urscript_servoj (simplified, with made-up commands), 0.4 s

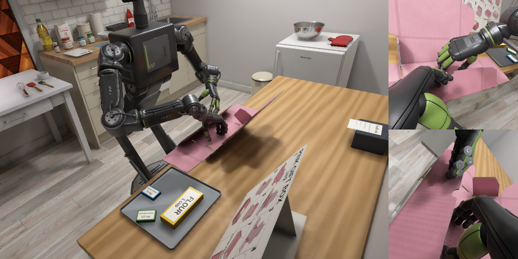R joints 50 37 -62 100 73 -60 -36, 461 -65 858, 16 0 -99, 11 99 1, 47, tips 15 16 124, 21 78 125, 4 78 125, -13 78 121, -28 80 109. L joints 4 30 -27 132 46 -62 56, 336 13 918, -20 -77 -61, -98 17 10, 96, tips 15 12 123, 22 -106 124, 4 -107 125, -13 -108 121, -28 -104 102. Torso joints 434. Base. Camera 1023 -829 1519, -56 62 -55, 78 63 -7
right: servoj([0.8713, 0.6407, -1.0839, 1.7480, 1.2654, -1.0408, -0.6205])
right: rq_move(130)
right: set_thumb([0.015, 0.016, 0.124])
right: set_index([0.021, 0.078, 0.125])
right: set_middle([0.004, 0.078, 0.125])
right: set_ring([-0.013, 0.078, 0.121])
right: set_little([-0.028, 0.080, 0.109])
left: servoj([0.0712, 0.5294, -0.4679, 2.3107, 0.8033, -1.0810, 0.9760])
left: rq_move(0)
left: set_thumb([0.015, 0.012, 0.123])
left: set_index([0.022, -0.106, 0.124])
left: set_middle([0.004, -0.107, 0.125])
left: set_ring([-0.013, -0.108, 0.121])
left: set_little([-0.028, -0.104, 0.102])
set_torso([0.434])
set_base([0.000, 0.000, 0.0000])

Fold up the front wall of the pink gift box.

right: servoj([0.8472, 0.6360, -1.0960, 1.7218, 1.2619, -1.0183, -0.6470])
right: rq_move(170)
right: set_thumb([0.017, 0.022, 0.125])
right: set_index([0.022, 0.081, 0.126])
right: set_middle([0.004, 0.077, 0.125])
left: servoj([-0.1259, 0.6421, -0.4117, 2.1780, 1.4329, -0.7204, 0.4525])
left: set_middle([0.004, -0.106, 0.125])
left: set_ring([-0.014, -0.112, 0.120])
left: set_little([-0.029, -0.106, 0.102])
set_base([0.000, 0.000, -0.0002])
